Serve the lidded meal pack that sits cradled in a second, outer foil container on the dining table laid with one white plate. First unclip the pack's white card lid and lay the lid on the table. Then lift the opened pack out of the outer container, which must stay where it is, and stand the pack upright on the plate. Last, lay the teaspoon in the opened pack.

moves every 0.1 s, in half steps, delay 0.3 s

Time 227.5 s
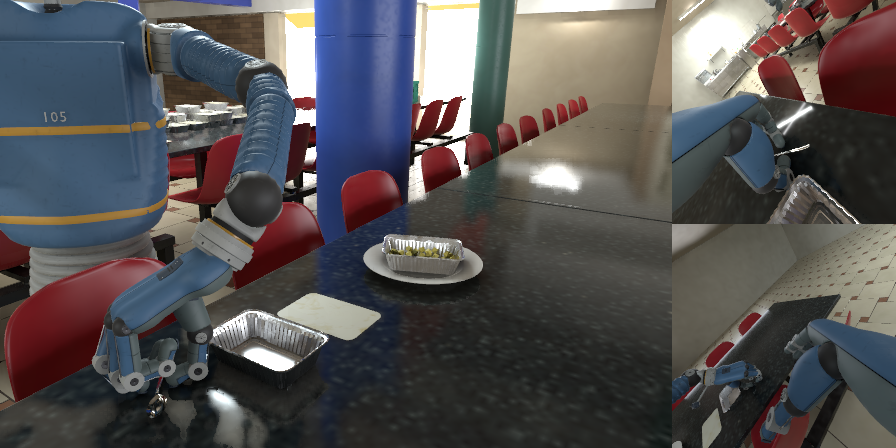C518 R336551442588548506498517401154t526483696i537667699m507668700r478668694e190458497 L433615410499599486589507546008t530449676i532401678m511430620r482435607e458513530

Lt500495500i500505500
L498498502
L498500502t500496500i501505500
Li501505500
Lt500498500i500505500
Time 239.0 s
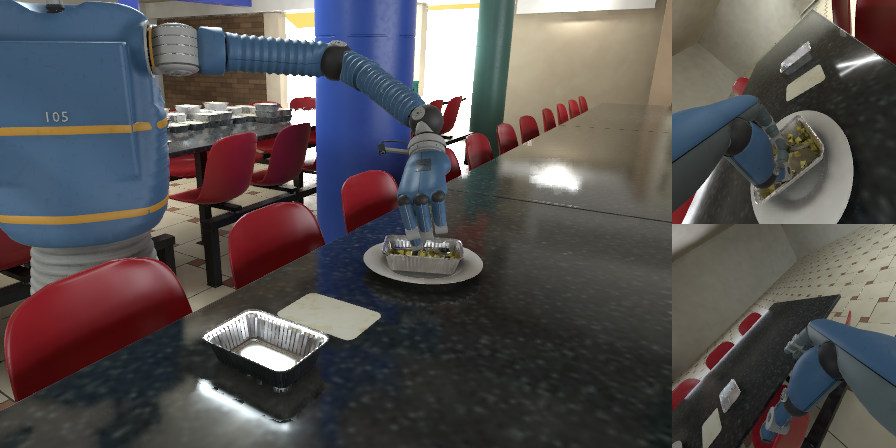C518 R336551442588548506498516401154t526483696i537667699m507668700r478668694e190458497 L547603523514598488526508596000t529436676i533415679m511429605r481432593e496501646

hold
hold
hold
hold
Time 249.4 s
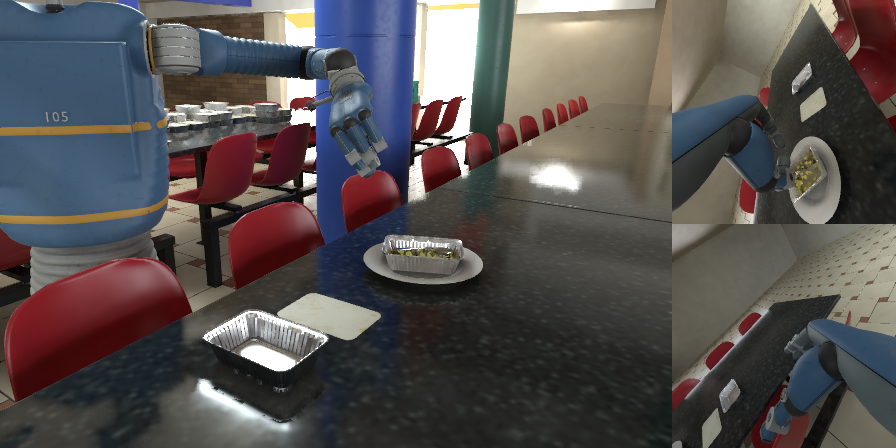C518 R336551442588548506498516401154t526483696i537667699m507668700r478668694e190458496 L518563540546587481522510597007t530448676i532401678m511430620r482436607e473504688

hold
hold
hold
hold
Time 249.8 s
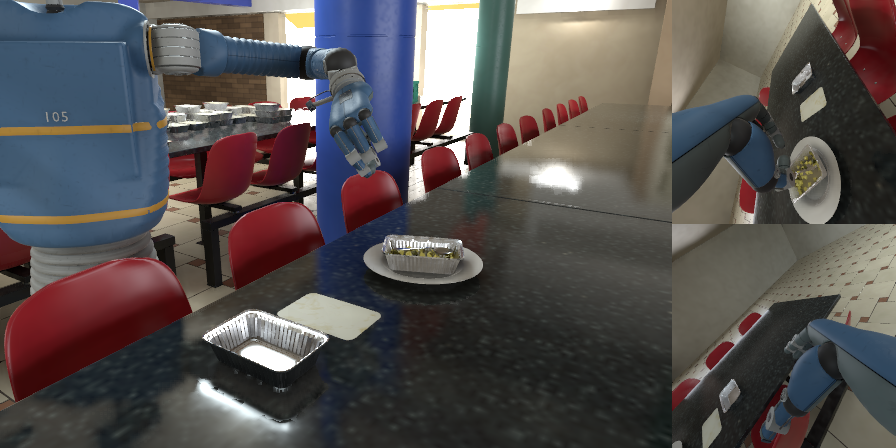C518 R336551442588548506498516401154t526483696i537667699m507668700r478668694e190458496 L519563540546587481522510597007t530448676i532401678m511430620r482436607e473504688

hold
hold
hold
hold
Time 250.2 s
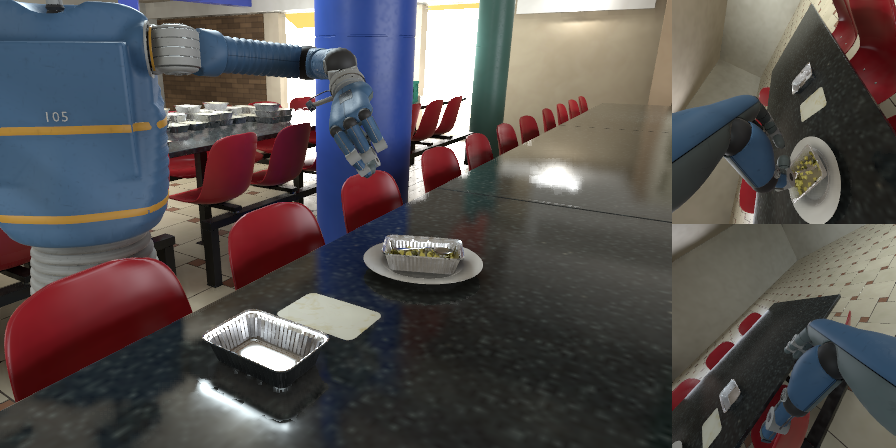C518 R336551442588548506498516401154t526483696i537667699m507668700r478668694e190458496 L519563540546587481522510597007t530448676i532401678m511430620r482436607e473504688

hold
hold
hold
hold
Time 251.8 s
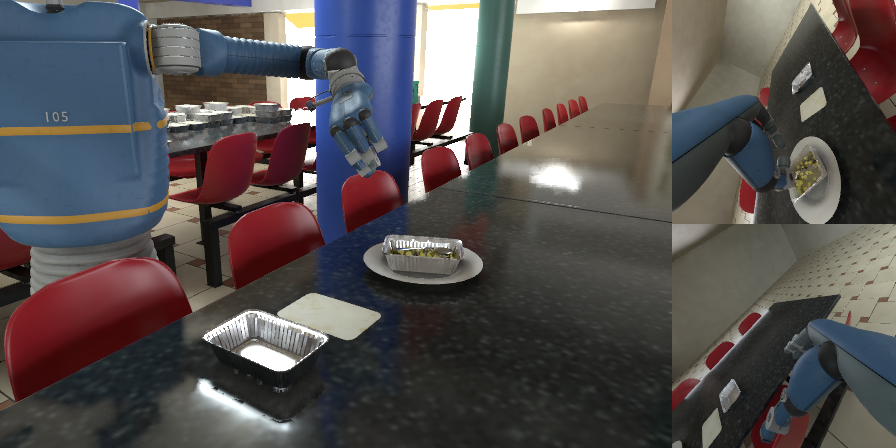C518 R336551442588548506498516401154t526483696i537667699m507668700r478668694e190458496 L519563540546587481522510597007t530448676i532401678m511430620r482436607e473504688

hold
hold
hold
hold
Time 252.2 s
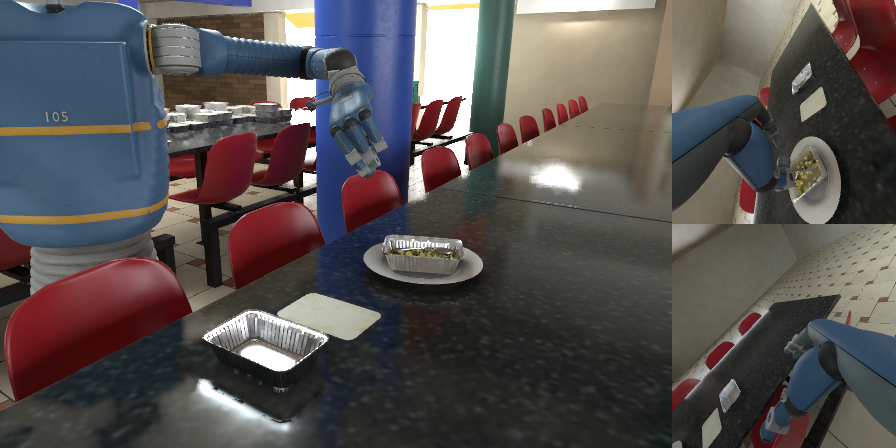C518 R336551442588548506498516401154t526483696i537667699m507668700r478668694e190458496 L519563540546587481522510597007t530448676i532401678m511430620r482436607e473504688

hold
hold
hold
hold
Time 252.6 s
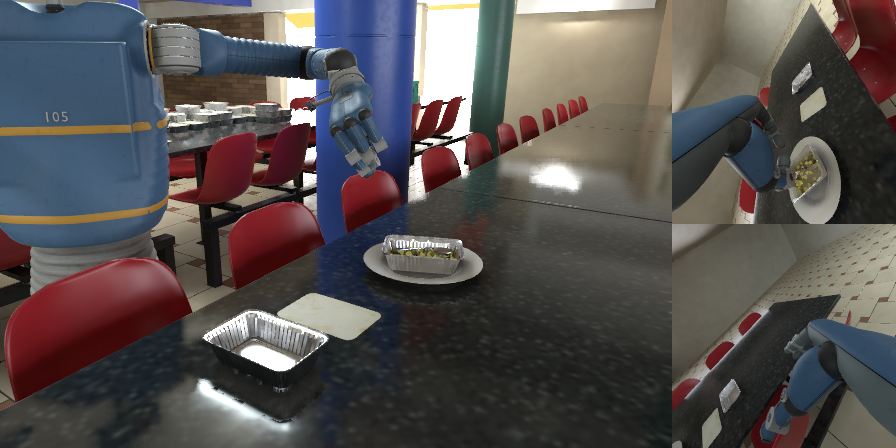C518 R336551442588548506498516401154t526483696i537667699m507668700r478668694e190458496 L519563540546587481522510597007t530448676i532401678m511430620r482436607e473504688

hold
hold
hold
hold
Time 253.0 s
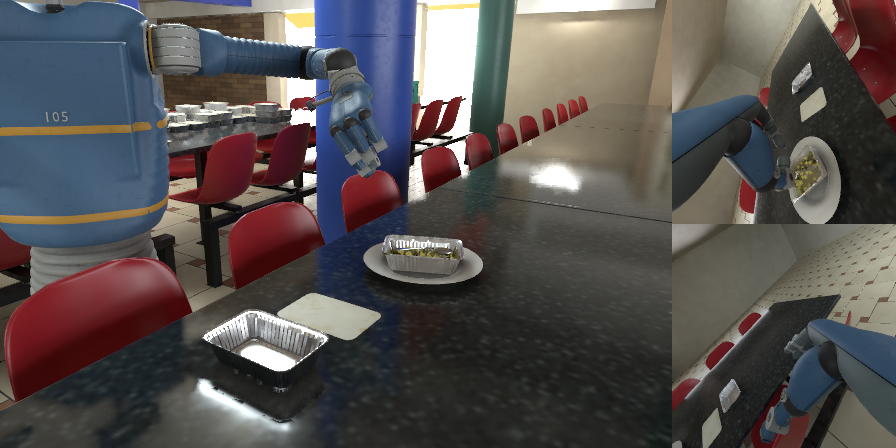C518 R336551442588548506498516401154t526483696i537667699m507668700r478668694e190458496 L519563540546587481522510597007t530448676i532401678m511430620r482436607e473504688

hold
hold
hold
hold
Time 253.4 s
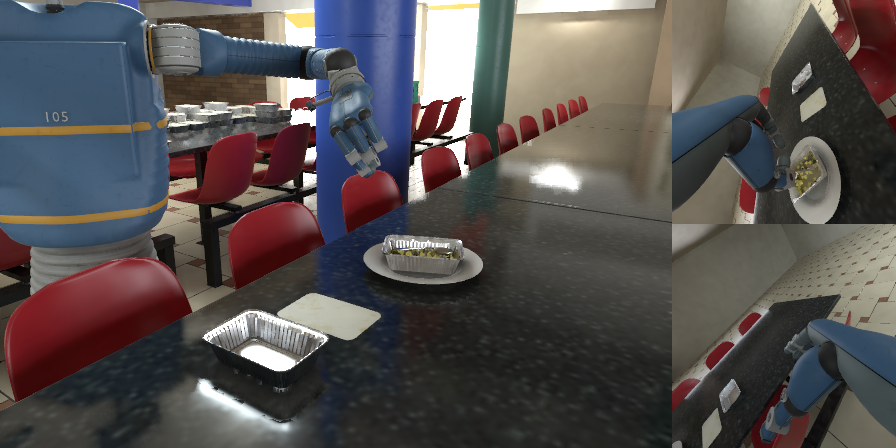C518 R336551442588548506498516401154t526483696i537667699m507668700r478668694e190458496 L519563540546587481522510597007t530448676i532401678m511430620r482436607e473504688

hold
hold
hold
hold
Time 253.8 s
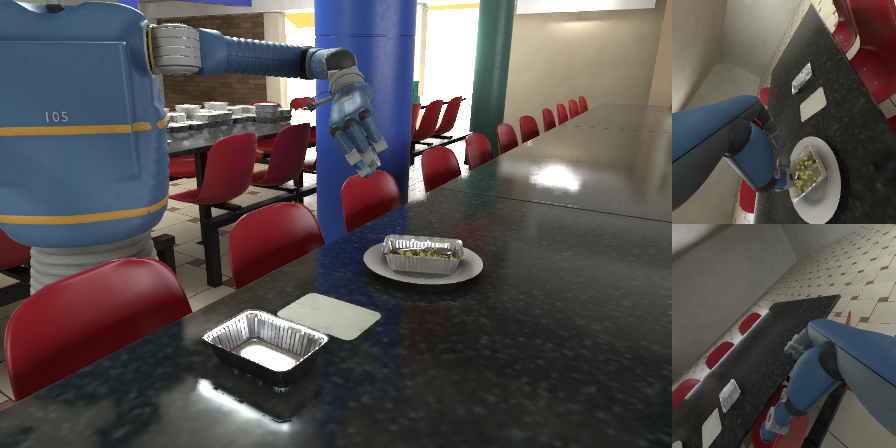C518 R336551442588548506498516401154t526483696i537667699m507668700r478668694e190458496 L519563540546587481522510597007t530448676i532401678m511430620r482436607e473504688

hold
hold
hold
hold
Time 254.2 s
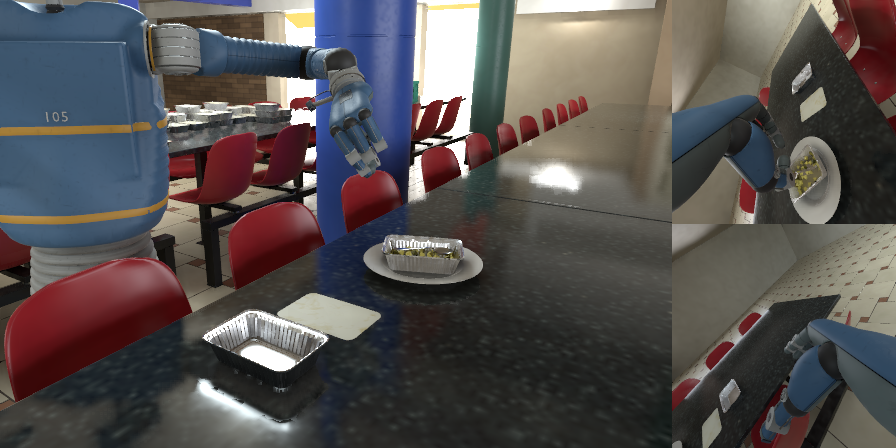C518 R336551442588548506498516401154t526483696i537667699m507668700r478668694e190458496 L519563540546587481522510597007t530448676i532401678m511430620r482436607e473504688

hold
hold
hold
hold
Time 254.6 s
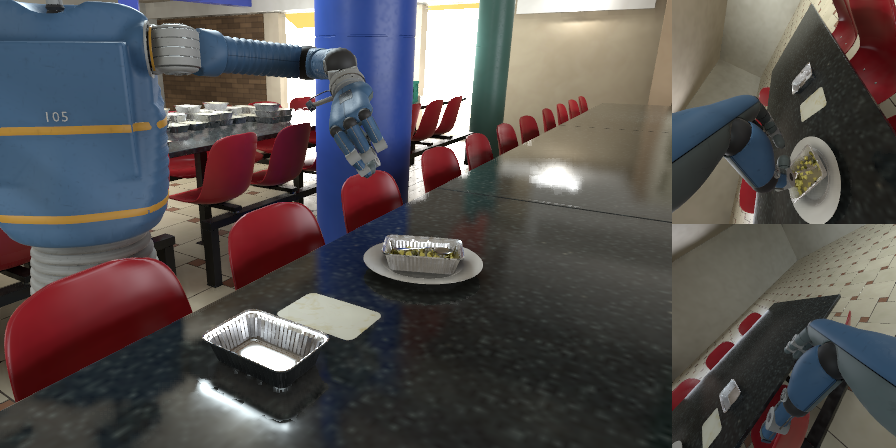C518 R336551442588548506498516401154t526483696i537667699m507668700r478668694e190458496 L519563540546587481522510597007t530448676i532401678m511430620r482436607e473504688

done
